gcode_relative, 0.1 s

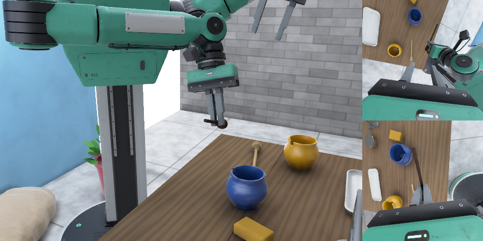R 498 213 123, 36 4 -93, -48 -85 -22, 6. L 483 324 319, -3 -28 -96, -49 -83 26, 44. Camera 1202 -7 381, -93 18 -33, 19 98 0

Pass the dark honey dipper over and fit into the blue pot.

T1 G91 G1 X-7.7 Y9.4 Z12.3 A0.2 B-4.8 C3.9 S0.0
T2 G91 G1 X5.2 Y-7.8 Z-1.6 A-1.9 B0.3 C-3.4 S44.2
